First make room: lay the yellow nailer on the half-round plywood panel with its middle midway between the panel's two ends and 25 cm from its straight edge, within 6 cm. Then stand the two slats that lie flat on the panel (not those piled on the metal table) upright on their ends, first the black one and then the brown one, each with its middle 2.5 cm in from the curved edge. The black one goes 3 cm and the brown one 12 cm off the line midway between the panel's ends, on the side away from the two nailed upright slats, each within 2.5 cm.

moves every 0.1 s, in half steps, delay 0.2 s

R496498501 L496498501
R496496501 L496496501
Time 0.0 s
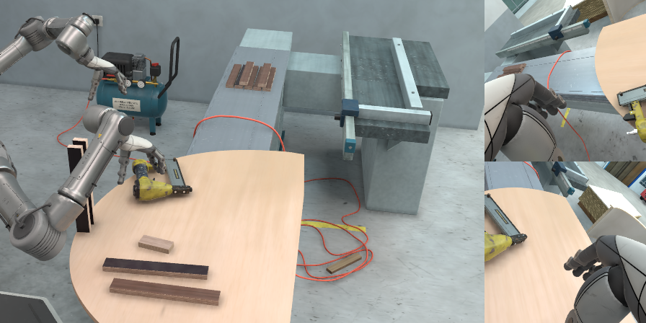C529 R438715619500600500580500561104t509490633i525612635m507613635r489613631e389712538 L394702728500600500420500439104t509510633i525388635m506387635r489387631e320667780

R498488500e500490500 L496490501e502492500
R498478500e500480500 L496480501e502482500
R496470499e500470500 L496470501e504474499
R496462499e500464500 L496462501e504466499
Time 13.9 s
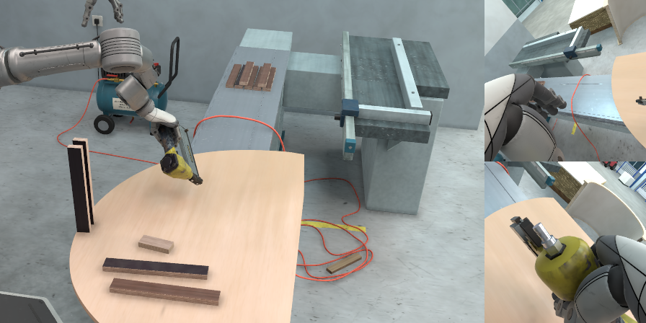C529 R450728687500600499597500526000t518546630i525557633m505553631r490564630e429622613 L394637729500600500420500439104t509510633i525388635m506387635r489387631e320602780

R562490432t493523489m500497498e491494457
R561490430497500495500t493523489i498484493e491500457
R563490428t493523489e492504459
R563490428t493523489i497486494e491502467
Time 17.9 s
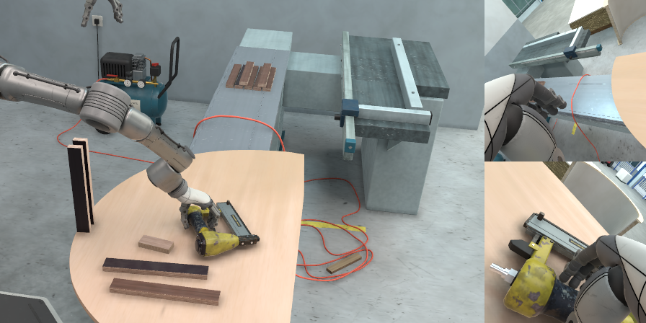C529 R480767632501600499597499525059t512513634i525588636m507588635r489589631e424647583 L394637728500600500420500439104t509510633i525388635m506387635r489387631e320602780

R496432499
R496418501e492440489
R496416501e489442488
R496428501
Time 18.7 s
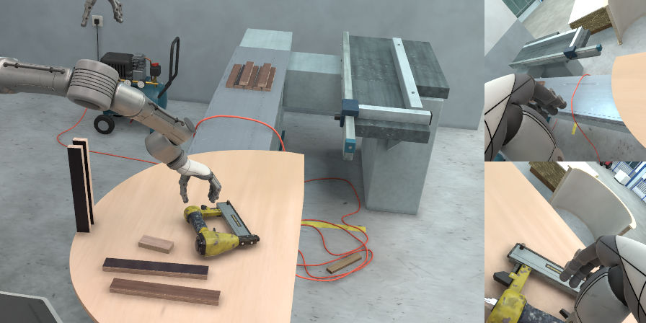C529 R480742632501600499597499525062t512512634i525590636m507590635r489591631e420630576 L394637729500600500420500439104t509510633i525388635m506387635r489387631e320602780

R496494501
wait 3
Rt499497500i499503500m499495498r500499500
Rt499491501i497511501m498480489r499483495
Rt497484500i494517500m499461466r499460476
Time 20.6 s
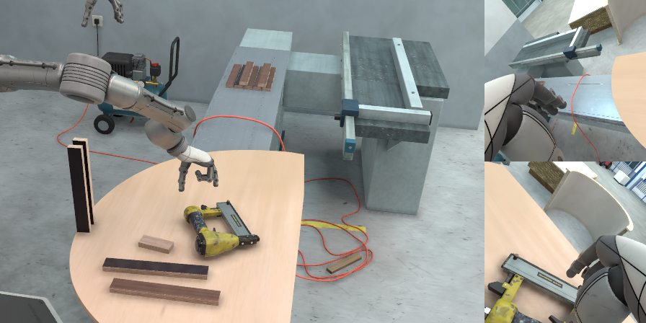C529 R480729632501600499597499525059t510499634i516602636m506547580r489543572e416624571 L394637728500600500420500439104t509510633i525388635m506387635r489387631e320602780

Rt502510500i500495500
Rt501503500i500496500
Rt501503500i500497500
Rt500502500i500497500
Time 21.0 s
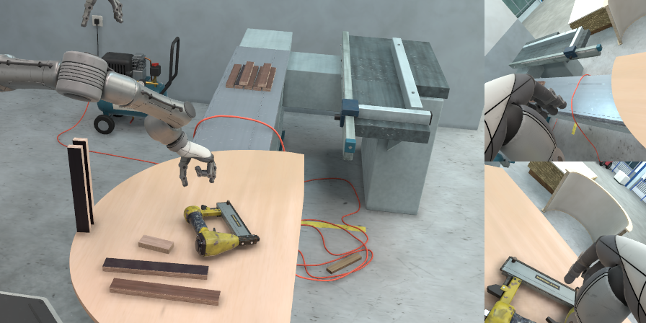C529 R480727632501600499597499525042t512511634i516591636m506547580r489543572e415623570 L394637729500600500420500439104t509510633i525388635m506387635r489387631e320602780

Rt501514499i501486499m500500498r500501498
Rt500499500i500499500m501500500r500501500
R496498503t500498500
R493502507502504502500m500500501r500500501
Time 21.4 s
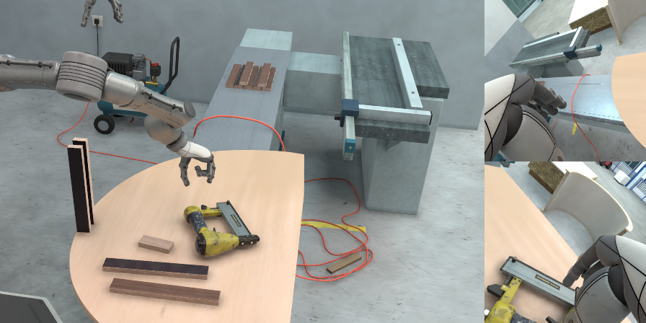C529 R480727632501600499597499525029t513519634i517581635m506547579r489544571e415622570 L394637728500600500420500439104t509510633i525388635m506387635r489387631e320602780

R489506515507508505500
R486508523514512507500
R482510534518516511500
R478514541523522514500e512528510
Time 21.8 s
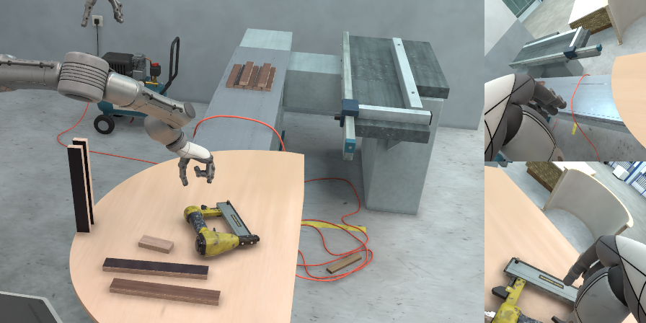C529 R479729634499600503598501521037t513514634i516587636m507547580r489544572e416623571 L394637728500600500420500439104t509510633i525388635m506387635r489387631e320602780

R473518546528528517500e511538506
R470522551533532520500e512538508
R467524558535536523500e512542510
R464524562538542527500e512552510
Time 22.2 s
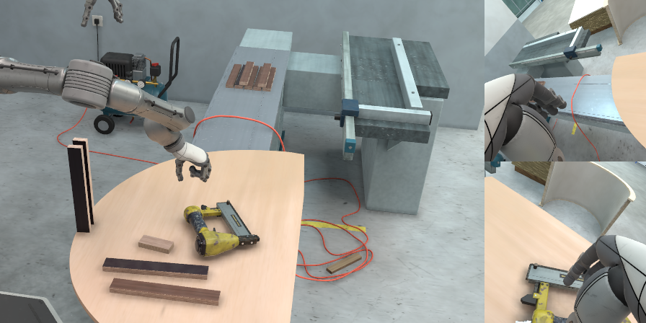C529 R474732644490597523599509504037t513514634i516587636m507547580r489544572e417628572 L394637728500600500420500439104t509510633i525388635m506387635r489387631e320602780

R460524563541548532500e509558506
R459522559544554536500e504558499
R459522557547558541500e501564496
R462520553548564545500e497572495 Le504506499
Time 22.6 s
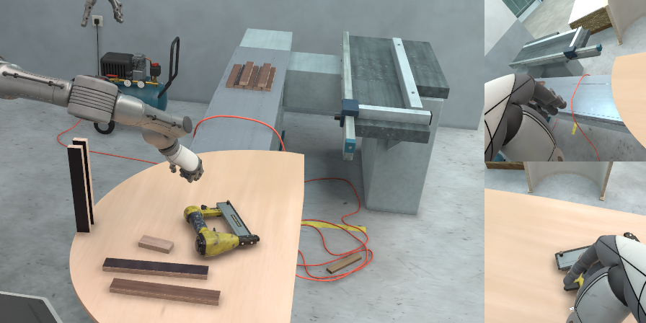C529 R467737659483582554591534478037t513514634i516587636m507547580r489544572e419638573 L394637729500600500420500439104t509510633i525388635m506387635r489387631e320602780

R464518546547570552500e492576491
R468518533546572556500e485578485
R472518522546576558500e478582480
R477514509545578560500e468582472
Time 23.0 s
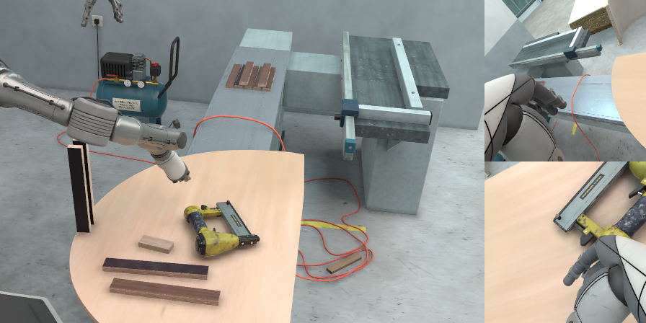C529 R460741671494553585555573459037t513514634i516587636m507547580r489544572e418652571 L394637728500600500420500439104t509510633i525388635m506387635r489387631e320602780

R481514496543578563500e461582469
R488516480539580563500e454580466
R493514465537578562500e445578460
R494514450537578562500e436572456
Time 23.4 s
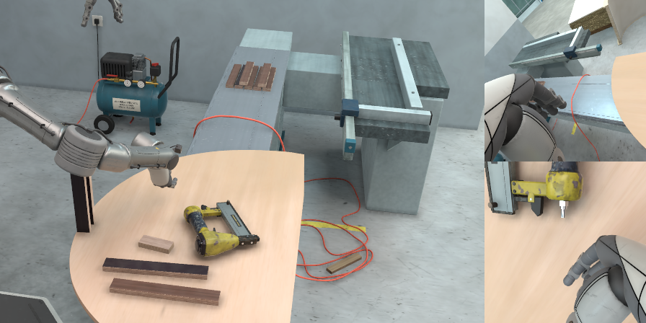C529 R457744672529528591493596473037t513514634i516587636m507547580r489544572e412668565 L394637728500600500420500439104t509510633i525388635m506387635r489387631e320602780

R497514435537578560500e429564453
R498512421534576558500e423558452
R500510408534574556500e419550451
R500508398533574552500e417540452
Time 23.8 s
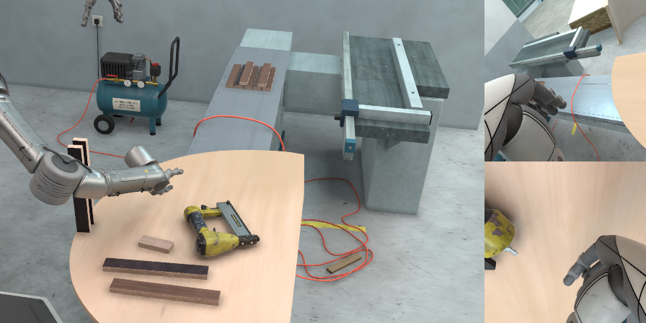C529 R459747659565529570445582517037t513514634i516587636m507547580r489544572e398682555 L394637728500600500420500439104t509510633i525388635m506387635r489387631e320602780

R498506388530572549500e415530452
R495502385528568545500e416522456
R492498381527566541500e416514458
R490494382526562538500e421506461
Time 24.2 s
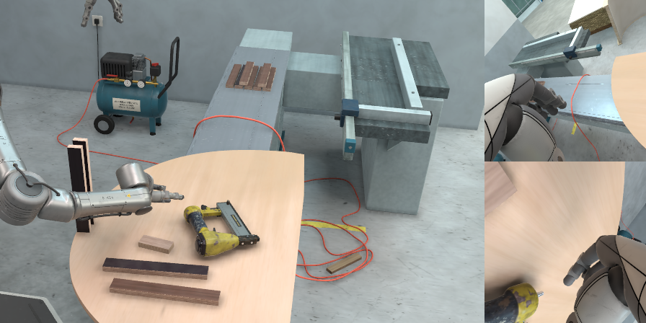C529 R460750638580544542440552560037t513514634i516587636m507547580r489544572e380690543 L394637728500600500420500439104t509510633i525388635m506387635r489387631e320603780

R487490384525558532500e425500464
R486486391522552526500e430496469
R484484399519546523500e438492474
R484482409517542521500e447490478
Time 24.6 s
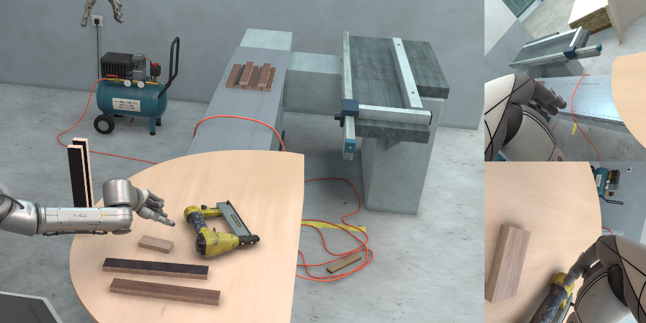C529 R458750611577562515465522591037t513514634i516587636m507547580r489544572e362691534 L394637728500600500420500439104t509510633i525388635m506387635r489387631e320603780

R484482422513536516500e456488482
R486484433511530512500e462488485
R487486447508524509500e471490490
R490488463505516505500
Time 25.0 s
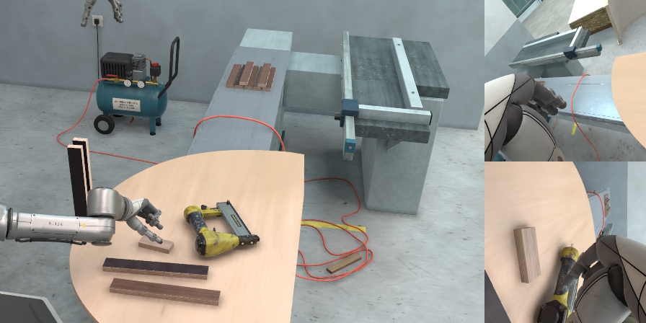C529 R454746588568574500496504600037t513514634i516587636m507547580r489544572e349688529 L394637728500600500420500439104t509510633i525388635m506387635r489387631e320603780

R494490479505510503500
R496496491
hold
R496498501
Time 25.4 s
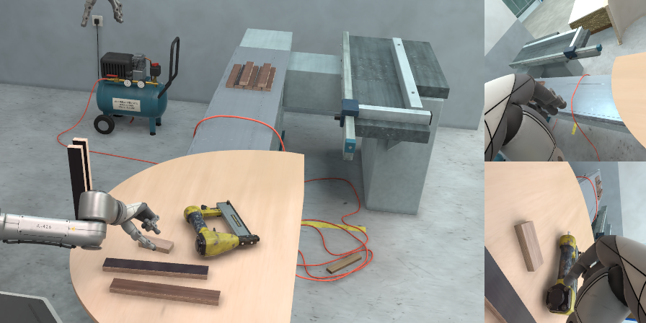C529 R452745581564577496507499600037t513514634i516587636m507547580r489544572e344686527 L394637728500600500420500439104t509510633i525388635m506387635r489387631e320603780

hold
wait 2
R498508500t500501500
R498520500
R498540500500500498500
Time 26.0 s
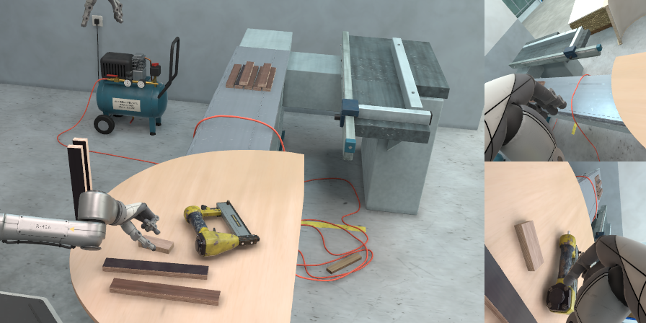C529 R452745581564577496506500600037t513514634i516587636m507547580r489544572e344686527 L394637728500600500420500439104t509510633i525388635m506387635r489387631e320603780

R498558500499500496500t500501500i500498500
R496568501499500496500t501503500i500495500
R496568501
R496560501499500496500i500495500
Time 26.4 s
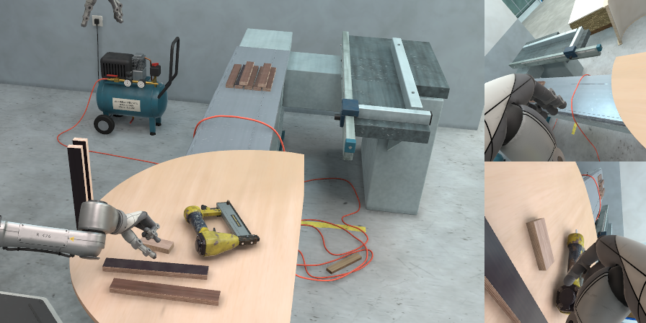C529 R452752581565576496506500600036t513515634i516587636m507547580r489544572e343693530 L394637728500600500420500439104t509510633i525388635m506387635r489387631e320603780

R498548498t501502500i500495500
R498532498t501503500i500495500
R498516500i500495500
R496506501t501504500i500495500
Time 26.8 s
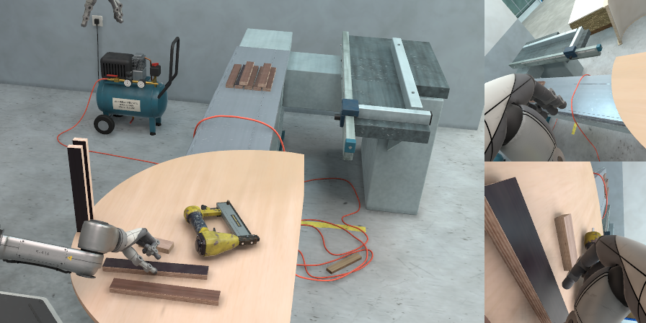C529 R452767581567574496506500600030t513518634i517580636m507547580r489544572e341704537 L394637728500600500420500439104t509510633i525388635m506387635r489387631e320603780

Rt501504500i500494500
Rt501504500i500499499
Rt500507499i500492498r500500499
Rt502524494i503476492m500500497r500500497
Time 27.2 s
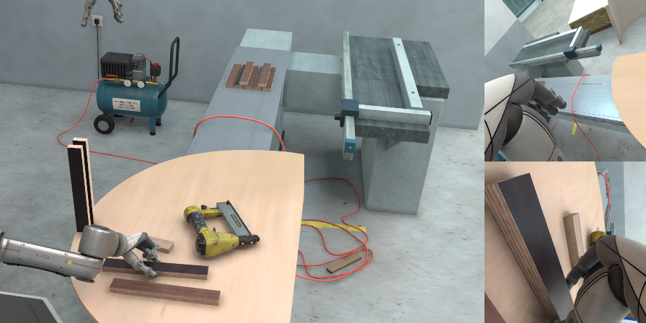C529 R452770581567574496506500600024t514521634i517575636m507547580r489544572e341706539 L394637728500600500420500439104t509510633i525388635m506387635r489387631e320603780

Rt504538487i506461484
Rt504543483i507458480m500500496r500500497
Rt505543483i507458480m500500497r500500497
Rt505543483m500500497r500500497
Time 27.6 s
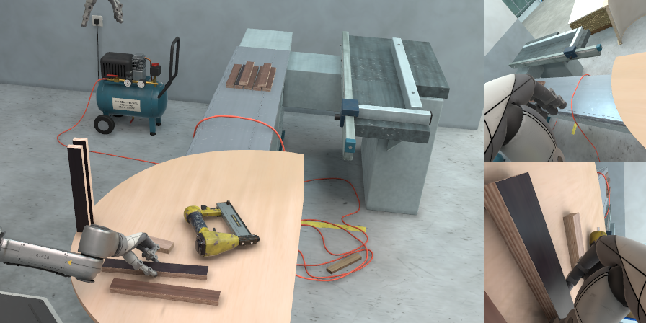C529 R452770580567574496506500600020t514523634i517573635m507547577r489544569e341706538 L394637728500600500420500439104t509510633i525388635m506387635r489387631e320603780

Rt505542483m500500497r500500497
Rt505542483m500500497r500501497
R498496500t505542483m500500497r500501497
Rt505542483m500500497r500501497
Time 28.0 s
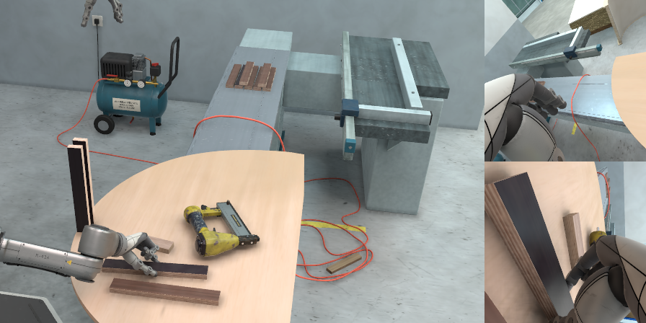C529 R452769580567574496506500600020t514524634i517573635m507547573r489544565e341706538 L394637728500600500420500439104t509510633i525388635m506387635r489387631e320603780

Rt505542483m500500497
Rt505542483m500501497r500501498
Rt505542483
R498492500t505542483m500501499r500501499
R498484500t505542483
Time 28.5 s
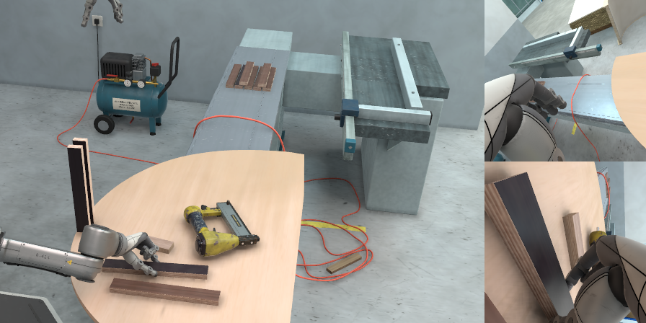C529 R452769580567574496506500600020t514524634i517573635m507547569r489545561e341706538 L394637728500600500420500439104t509510633i525388635m506387635r489387631e320603780

R496470501500502498500t505542483
R496452501t505542483e502474481
R496444501t505542483e506468478
R496448501t505542483e508468478
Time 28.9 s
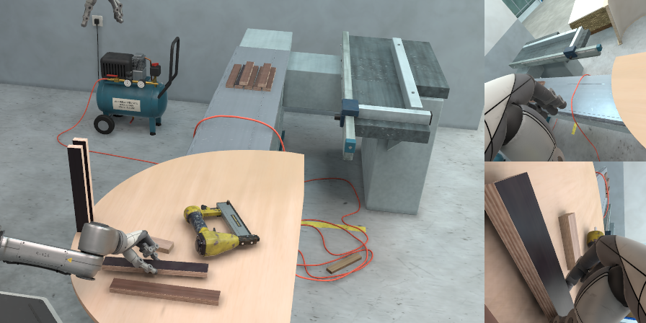C529 R453766580567574495507500600020t514524634i517573635m507548568r489546560e341704537 L394637728500600500420500439104t509510633i525388635m506387635r489387631e320603780

R498458500t505542483e507474484
R498472500t505542483e506484491
R498482500t505542483e505492497
Rt505542483e504498499
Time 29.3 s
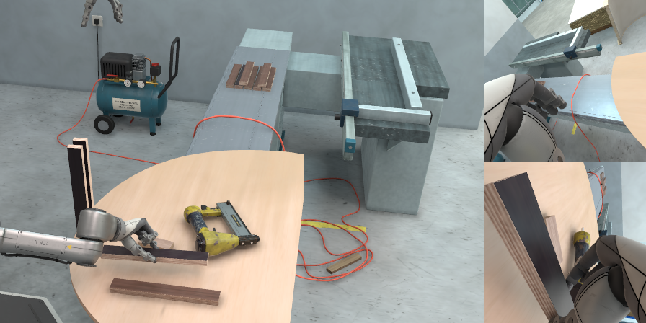C529 R452756580567574495507500600020t514524634i517573635m507548568r489546560e341697532 L394637728500600500420500439104t509510633i525388635m506387635r489387631e320603780

Rt505542483
Rt505542483
Rt505542483
R497490505498500502500t505542483
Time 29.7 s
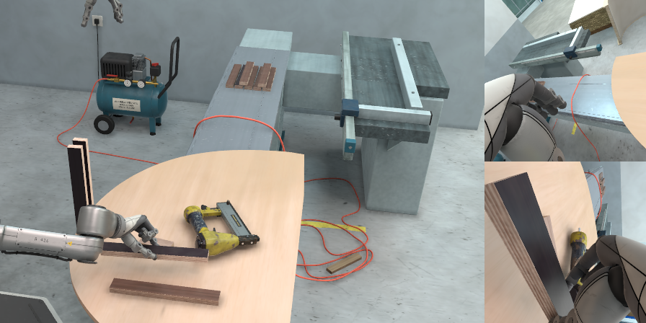C529 R452754580567574495507500600020t514524634i517573635m507548568r489546560e341695531 L394637728500600500420500439104t509510633i525388635m506387635r489387631e320603780

R497478513500498508500t505542483
R497458525499498516500t505542483
R496438540499498527500t505542483
R496422550499496533500t505542483
